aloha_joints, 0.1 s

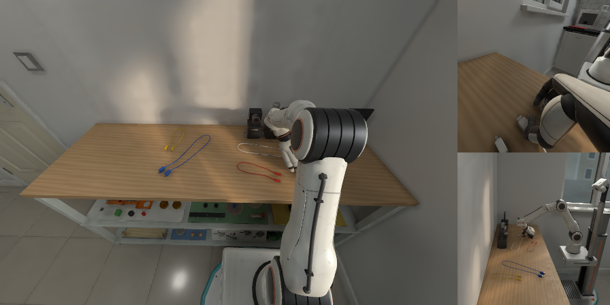R joints 3 27 97 -66 103 148, 540 -201 8, 17 -43 -89, -95 -31 -4, 12, tips 25 43 154, 25 91 156, 9 62 105, -14 57 94, -31 56 85. Torso joints 365. Base. Camera 23 159 614, 70 2 -71, 3 -100 0
[0.056, 0.466, 1.700, -1.151, 1.802, 2.582, 0.09, 0.025, 0.043, 0.154, 0.025, 0.091, 0.156, 0.009, 0.062, 0.105, -0.014, 0.057, 0.094, -0.031, 0.056, 0.085, 0.365, 0.000, 0.000, 0.000]

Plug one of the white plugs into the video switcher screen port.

[0.051, 0.424, 1.769, -1.144, 1.786, 2.603, 0.09, 0.025, 0.043, 0.155, 0.025, 0.090, 0.156, 0.009, 0.062, 0.105, -0.014, 0.058, 0.093, -0.030, 0.056, 0.084, 0.365, 0.000, 0.000, 0.000]
